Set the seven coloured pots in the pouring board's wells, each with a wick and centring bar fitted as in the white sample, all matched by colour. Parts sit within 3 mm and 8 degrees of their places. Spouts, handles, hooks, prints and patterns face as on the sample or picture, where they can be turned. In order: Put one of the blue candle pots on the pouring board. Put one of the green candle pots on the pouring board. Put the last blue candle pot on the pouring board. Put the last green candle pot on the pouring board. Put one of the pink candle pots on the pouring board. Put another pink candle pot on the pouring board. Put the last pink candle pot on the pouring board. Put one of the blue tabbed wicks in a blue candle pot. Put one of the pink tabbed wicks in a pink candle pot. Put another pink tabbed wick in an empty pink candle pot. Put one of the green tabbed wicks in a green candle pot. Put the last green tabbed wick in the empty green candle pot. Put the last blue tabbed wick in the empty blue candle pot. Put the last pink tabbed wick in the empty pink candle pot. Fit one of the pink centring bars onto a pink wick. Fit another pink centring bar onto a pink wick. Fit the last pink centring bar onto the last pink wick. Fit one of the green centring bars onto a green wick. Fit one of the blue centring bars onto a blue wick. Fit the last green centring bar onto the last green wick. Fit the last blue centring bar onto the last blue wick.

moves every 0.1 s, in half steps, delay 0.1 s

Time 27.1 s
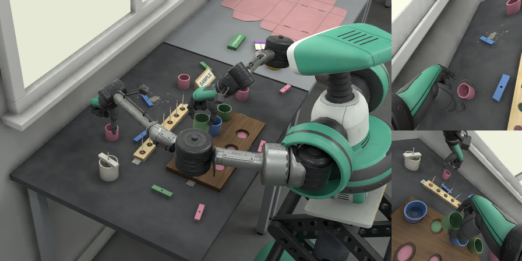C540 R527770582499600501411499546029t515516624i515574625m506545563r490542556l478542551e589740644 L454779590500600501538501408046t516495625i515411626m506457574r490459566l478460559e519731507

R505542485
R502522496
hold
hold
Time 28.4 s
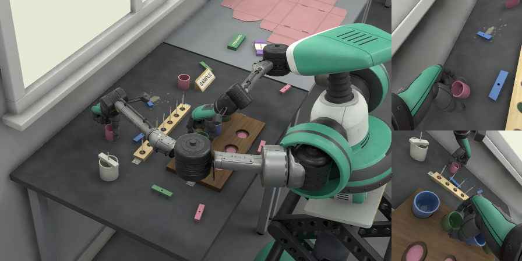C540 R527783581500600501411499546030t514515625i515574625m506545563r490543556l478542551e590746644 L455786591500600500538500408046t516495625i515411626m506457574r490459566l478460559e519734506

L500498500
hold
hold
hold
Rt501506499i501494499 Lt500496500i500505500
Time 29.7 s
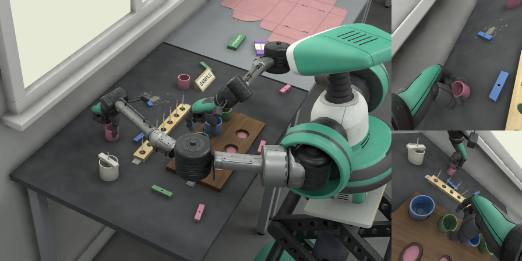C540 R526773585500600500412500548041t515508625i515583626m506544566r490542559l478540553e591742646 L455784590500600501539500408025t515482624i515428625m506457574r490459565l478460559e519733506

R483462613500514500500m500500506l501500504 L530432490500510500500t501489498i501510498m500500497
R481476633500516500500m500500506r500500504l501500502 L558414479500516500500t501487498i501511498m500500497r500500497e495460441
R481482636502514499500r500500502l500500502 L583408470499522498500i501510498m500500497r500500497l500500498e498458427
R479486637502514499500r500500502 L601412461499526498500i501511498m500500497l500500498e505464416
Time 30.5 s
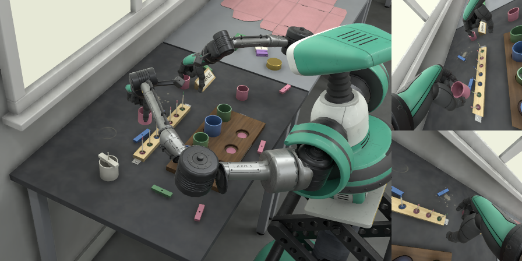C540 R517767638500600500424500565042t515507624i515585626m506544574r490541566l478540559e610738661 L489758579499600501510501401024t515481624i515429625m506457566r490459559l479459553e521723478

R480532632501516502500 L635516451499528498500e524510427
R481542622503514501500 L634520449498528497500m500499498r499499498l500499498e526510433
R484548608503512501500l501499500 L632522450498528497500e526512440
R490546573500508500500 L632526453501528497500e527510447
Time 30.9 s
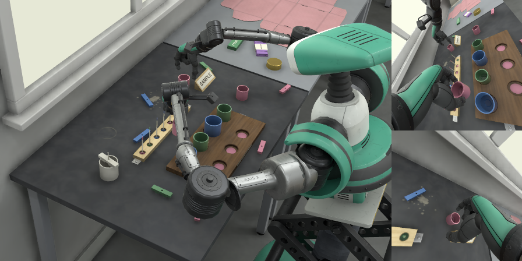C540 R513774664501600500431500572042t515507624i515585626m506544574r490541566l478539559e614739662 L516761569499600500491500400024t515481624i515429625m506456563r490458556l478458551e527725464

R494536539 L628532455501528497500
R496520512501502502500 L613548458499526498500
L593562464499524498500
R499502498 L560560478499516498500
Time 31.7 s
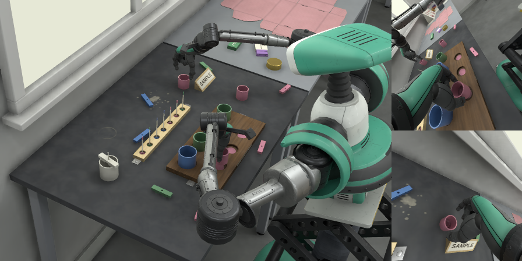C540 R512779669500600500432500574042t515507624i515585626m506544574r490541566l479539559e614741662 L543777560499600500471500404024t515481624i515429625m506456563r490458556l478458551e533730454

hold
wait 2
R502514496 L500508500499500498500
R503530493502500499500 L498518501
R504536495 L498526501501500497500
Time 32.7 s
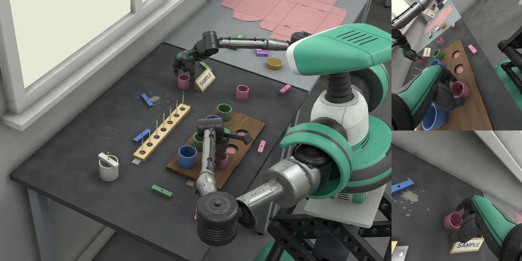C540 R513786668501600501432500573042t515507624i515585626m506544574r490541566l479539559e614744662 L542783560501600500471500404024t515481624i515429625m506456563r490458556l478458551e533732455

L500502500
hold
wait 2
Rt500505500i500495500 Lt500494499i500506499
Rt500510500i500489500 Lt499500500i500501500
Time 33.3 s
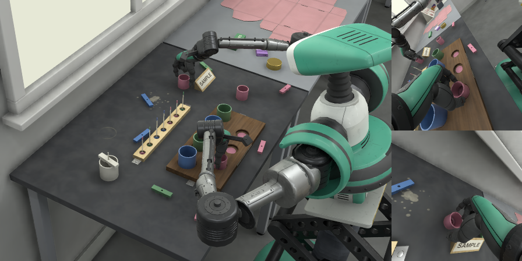C540 R513786668501600501432500573041t515508625i515584626m506544574r490541566l479539559e614744662 L542784560501600500471500404024t515481624i515429625m506456563r490458556l478458551e533732455

Rt500511500i500488500 Lt500501500i500499500
Rt500510500i500493500 L502496499t500501500i500498500
Rt500508500i500495500 L502486499t500502500i500498500
Rt500500499i500496499 L498470501500498500500t500503500i500497500
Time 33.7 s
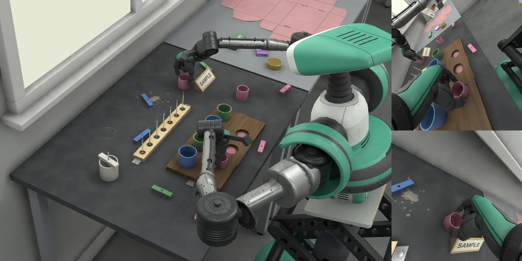C540 R513786668501600501432500573025t515519625i515574626m506544574r490541566l479539559e614744662 L542783560501600500471500404027t515484624i515427626m506456563r490458556l478458551e533732454

R500492500t501503499i501491498m500500498r500500498l500501498 L488448503500490500500t500507500i500491500m500501504r500500503l500501503
R502482499t501507498i501487497m500500497r500500497l500500497 L474434507498476501500t500504500m500501507r500501504e499474498
R502462499t501510498i501490498m500500497l501500497 L449436514499460503500m500501507r500502507l501502506e498472504
R506446494t501512498i501490498m500500497r500500497l501500498 L429448520501450502500m500500506r500501505l500501503e495476510
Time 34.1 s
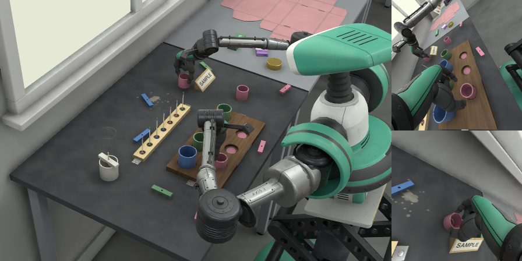C540 R513783668501600501432500573025t515518624i516571625m506544571r491540563l479539557e614743662 L537771562500600500486500401036t515489624i515418626m506457569r490459560l478460555e533728454

R517432475m500500497r500500497l501501498 L413458523501444502500m500500504r500500504l500500503
R530430450m500500497l500500498e514474510 L408466524499444503500r500500502l500500502
R545436426m500500497r499500497l500500498e519476511 L411468524499446503500m500499502r500500502
R557450408e518482510 L419470522499452503500r500500502
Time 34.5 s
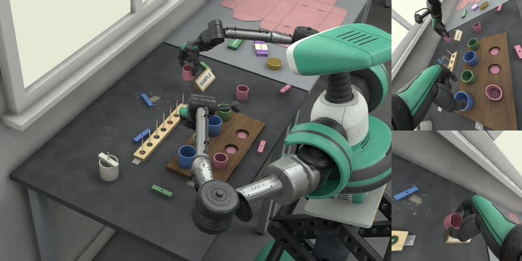C540 R518770659500600501432499574024t515518624i516571625m506544567r490540560l479539554e616738664 L519764566500600500525500403036t515489624i515418626m506457574r490460564l478460558e530725459

R564456399m500500497r500501497l500501498 L437476517501468502500l501500501
R562458398 L459486510
R557462404m500500497r500501498 L479494504
R552468414m500501498l500501499 Ll500501501
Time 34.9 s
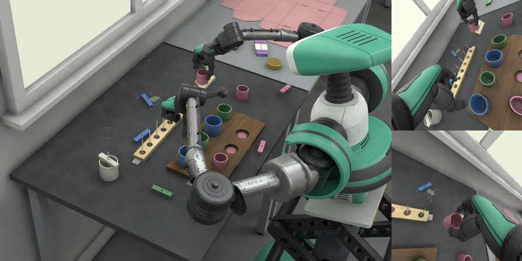C540 R531761639500600501432499574024t515518624i516571625m506544564r490541558l479540552e618736664 L509760568500600501538501408037t515489624i515418626m506456574r490460566l479460559e528724462

R540474436
R526484459r500501499
R511492481
hold
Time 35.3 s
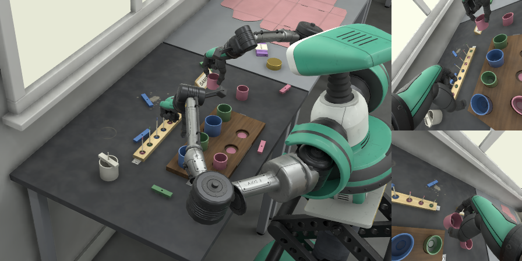C540 R536758630500600501432499574025t515518624i516571625m506545563r490542557l478541551e616735664 L509760568499600501538501407037t515489624i515418626m506456574r490460566l478461560e528724462

hold
hold
B499501500
B492503500
B479508500
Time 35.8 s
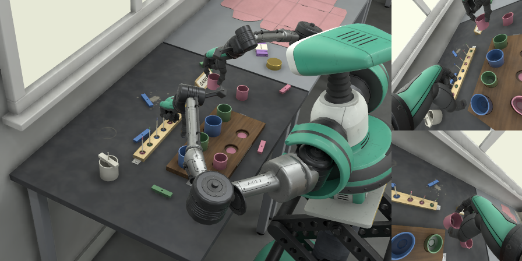C540 R536758630501600501432500574025t515518624i516571625m506545563r490542557l478541551e616735663 L509760568499600500538501407037t515489624i515418626m506456574r490460566l478461560e528724461

R504496495 B464514501
B452518501
B444520501
R504496495501500502500 B443521500
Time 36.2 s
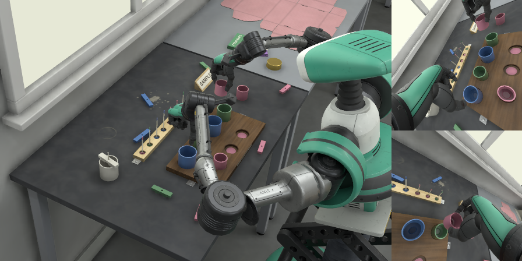C540 R547758617501600501432500573025t515518624i516571625m506545563r490542557l478541551e629735649 L520760556499600500538501408037t515489624i515418626m506456574r490460566l478461560e541724447

B448520500
B457516500
B470511501
B485506501
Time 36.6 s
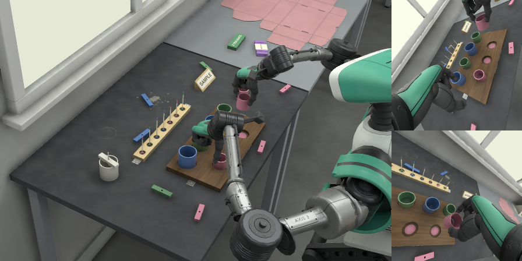C540 R562757600500600501432499573025t515518624i516571625m506545563r490542557l478541551e642735634 L535760539499600501538501408037t515489624i515418626m506456574r490460566l478461560e555724432

hold
hold
hold
hold
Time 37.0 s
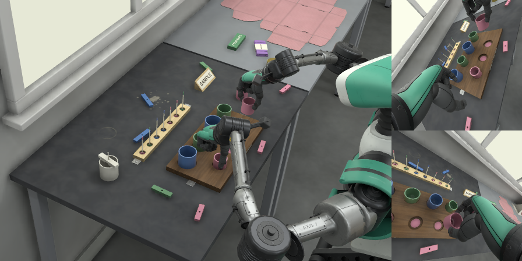C540 R563758599500600501432500573025t515518624i516571625m506545563r490542557l478541551e642735634 L535761538499600500538501408037t515489624i515418626m506456574r490460566l478461560e555724432

hold
hold
hold
hold
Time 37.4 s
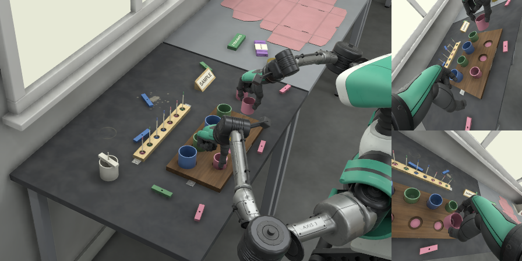C540 R563757599500600501432499573025t515518624i516571625m506545563r490542557l478541551e642735633 L536760537499600501538501408037t515489624i515418626m506456574r490460566l478461560e555724432

hold
hold
R502516499
R500538500
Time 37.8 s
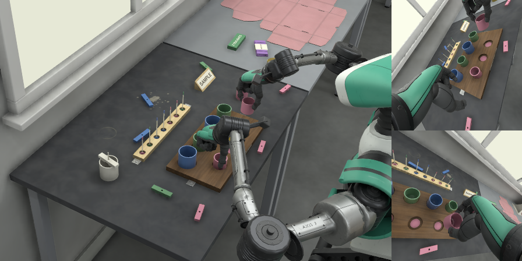C540 R563758599500600501432499573025t515518624i516571625m506545563r490542557l478541551e642735634 L536760538499600501538501408037t515489624i515418626m506456574r490460566l478461560e555724432

R498572501
R498590501
R500582500
R502556499500500500500
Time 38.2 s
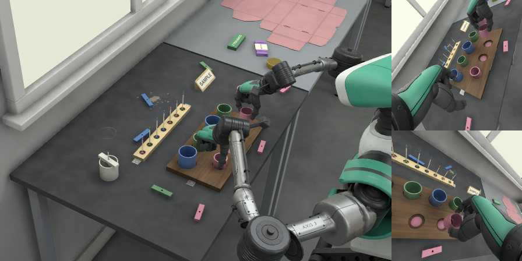C540 R563773599500600501432500573025t515518624i516571625m506545563r490542557l478541551e645742634 L536760538499600501538501408037t515489624i515418626m506456574r490460566l478461560e555724432

R502528499
hold
hold
hold
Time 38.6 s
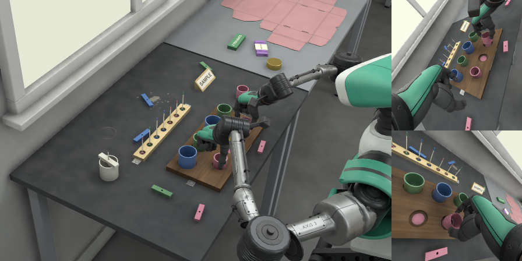C540 R563778599500600501432500573025t515518624i516571625m506545563r490542557l478541551e646744634 L536760538499600501538501408037t515489624i515418626m506456574r490460566l478461560e555724432

hold
hold
hold
R501498502
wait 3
R497508502
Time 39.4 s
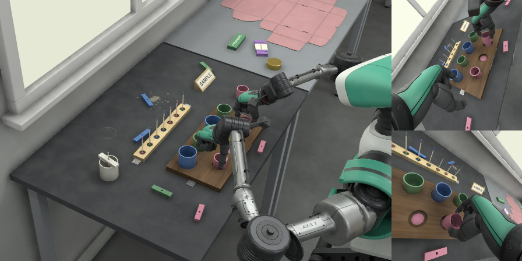C540 R563778599500600501432500573025t515518624i516571625m506545563r490542557l478541551e646744634 L536760538499600501538501408037t515489624i515418626m506456574r490460566l478461560e555724432

R496518505502500499500e500498500
R496526505
R498526501
R500524500
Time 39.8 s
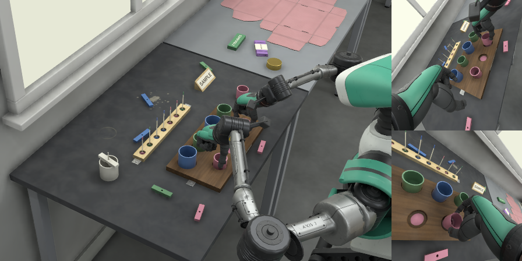C540 R562782600501600502432500573025t515518624i516571625m506545563r490542557l478541551e646744634 L536760538499600501538501408037t515489624i515418626m506456574r490460566l478461560e555724432

R500516500
Rt499511499r499501499
hold
hold
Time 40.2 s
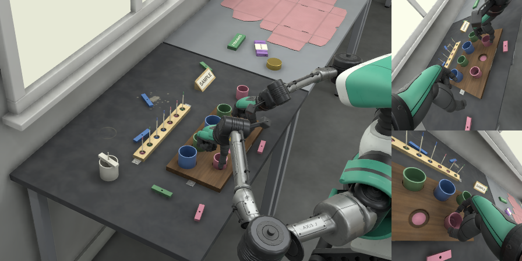C540 R562784599500600502432499573026t516517624i516570625m506545563r490543556l478541551e646745633 L536760537499600501538501408037t515489624i515418626m506456574r490460566l478461560e555724431

hold
hold
R502496503
R502486503
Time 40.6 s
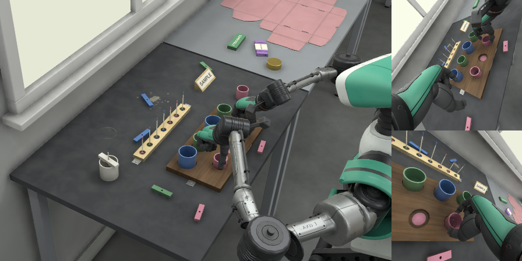C540 R562784599500600502432499573026t516517624i516569624m506545563r490543556l478541551e646745633 L536760537499600501538501408037t515489624i515418626m506456574r490460566l478461560e555724432

R502478503t499513498i500492499
R501474502
R500480500
Rt501511498i501489498
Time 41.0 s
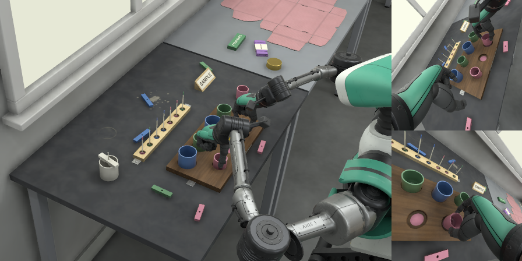C540 R562780600501600502432499573025t514519624i515571625m506545563r490543556l478541551e646744634 L536760538499600500538501408037t515489624i515418626m506456574r490460566l478461560e555724432

R502498499
hold
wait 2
R501506497
R500514496
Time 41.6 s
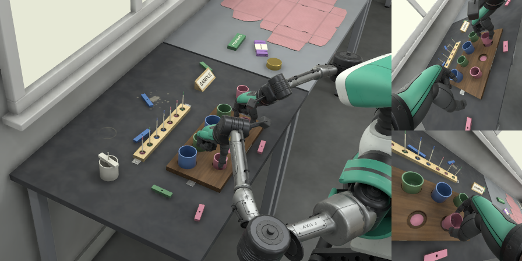C540 R562779600501600502432499573025t514519624i515571625m506545563r490543556l478541551e646744634 L536760538499600501538501408037t515489624i515418626m506456574r490460566l478461560e555724432

R501520497499500503500
R500520500
R502516499
R502512499
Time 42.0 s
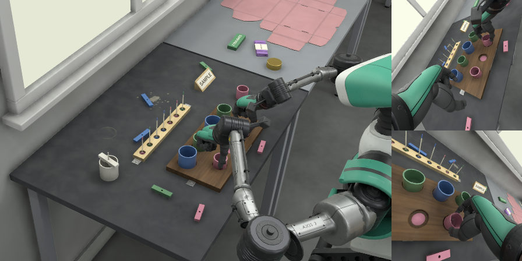C540 R562783599500600501432499573025t514519624i515571625m506545563r490543556l478541551e647745633 L536760538499600501538501408037t515489624i515418626m506456574r490460566l478461560e555724432

R501510502
hold
hold
hold
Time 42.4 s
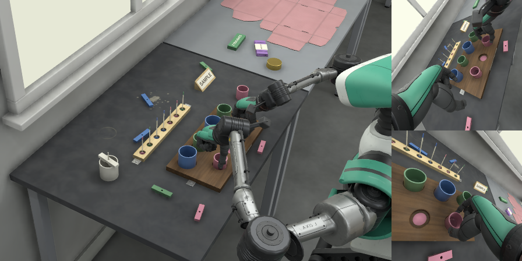C540 R562784599500600501432499573025t515518624i515571625m506545563r490543556l478541551e647746633 L536760537499600501538501408037t515489624i515418626m506456574r490460566l478461560e555724432

hold
hold
hold
hold
Rt500508499i501492499
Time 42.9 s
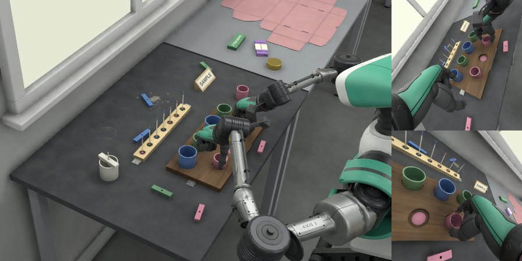C540 R562785600500600501432499573026t515518624i515572626m506545563r490543556l478541551e647746633 L536760538499600501538501408037t515489624i515418626m506456574r490460566l478461560e555724432

Rt500503500i500497500
Rt500499500i500501500
R500498500t500499500
R502486499t500498500i500502500
R501468502t500498500i500502500
R501450513501498502500t500495500i500507500m500500502r500499501l500499501
R503444534500496500500t500492500i500510500m500499505r500500503l500499504e519470511
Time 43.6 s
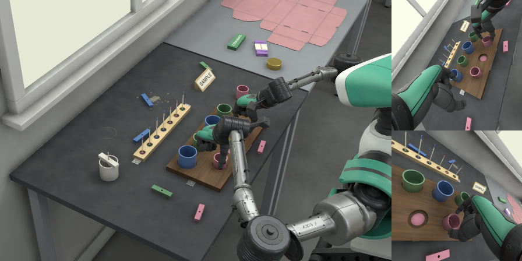C540 R562779600499600501432499573031t514515624i515576626m506545563r490543556l478541551e647744634 L536760538499600501538501408037t515489624i515418626m506456574r490460566l478461560e555724432

R507456569500494500500t500495500m500498507r500499504l500499503e548472519
R510476603500492500500m500499507r500498507l501499506e571476521
R511496624500490500500m500500506
R511502631498488501500r500499505l501499504
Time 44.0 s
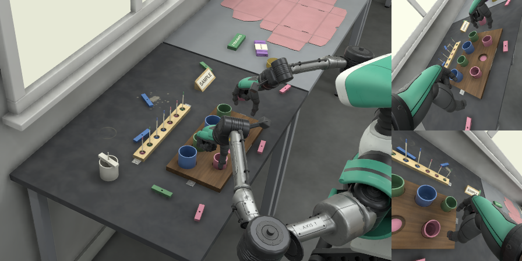C540 R564773619499600501428499569039t514510624i515584626m506543572r490540563l479539558e659739638 L536760538499600501538501408037t515489624i515418626m506456574r490460566l478461560e555724432

R511508631500488500500
R510508629500488500500m500500501
R511514619500490500500
R509516606501492502500
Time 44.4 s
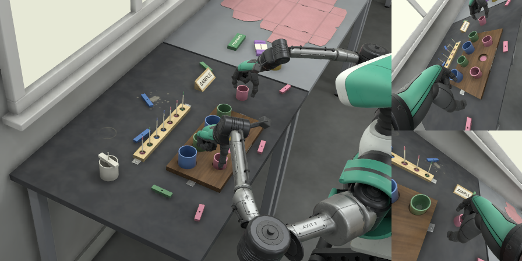C540 R566775645500600500422500563039t515510624i515584626m506543574r490540566l479539559e669738639 L536760538499600501538501408037t515489624i515418626m506456574r490460566l478461560e555724432

R506520572501494502500
R504522540
R501514513
R501506502
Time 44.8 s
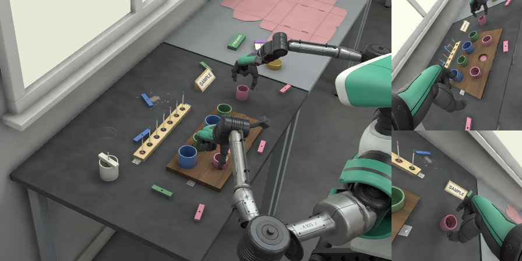C540 R566779656500600501420499561039t515510624i515584626m506543574r490540566l479539559e672739638 L536760538499600501538501408037t515489624i515418626m506456574r490460566l478461560e555724432

hold
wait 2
R502516499499502498500
R501532497e500500500
R501538497
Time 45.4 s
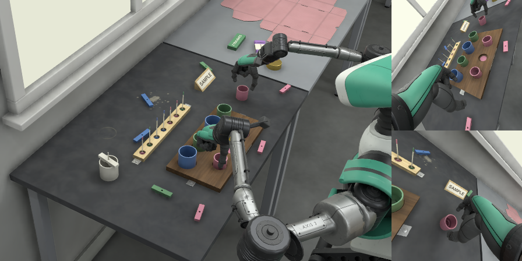C540 R567782656500600500421500561039t515510624i515584626m506543574r490540566l479539559e672739638 L536760538499600501538501408037t515489624i515418626m506456574r490460566l478461560e555724432

R500528500
R502518499
hold
hold
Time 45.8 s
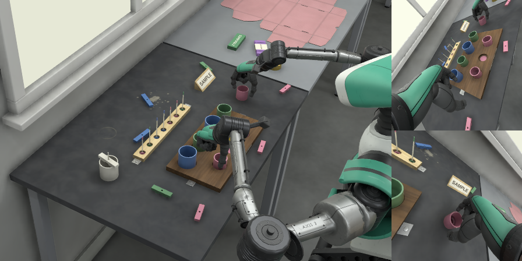C540 R567787655500600500421500561039t515510624i515584626m506543574r490540566l479539559e672739638 L536760538499600501538501408037t515489624i515418626m506456574r490460566l478461560e555724432

hold
Rt500505500i500495500 Lt500494500i500505500
R498498501502500499500t500511500i500490500 Lt500489500i500511500
Rt500511500i500489500 Lt500488500i500512500
Rt500509500i500494500 Lt500490500i500513500
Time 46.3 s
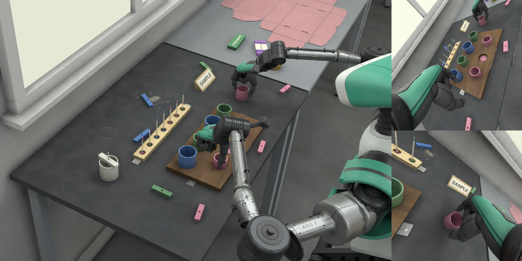C540 R566787655501600501421500561026t515518624i515575626m506543574r490540566l479539559e671739638 L536760538499600501538501408023t515479624i515427626m506456574r490460566l478461560e555724432

Rt500502500i500495500 Lt500491500i500507500
R500498500t501500500i501494499 Lt500492500i500507500
R500490500t501505499i501490498m500500498r500500498l500501498 Lt500499500i501506499m500500499
R500476496t501510498i501488497m500500497r500500497l501500497 Lt501495498i502511497m500500497r500500498l501499498
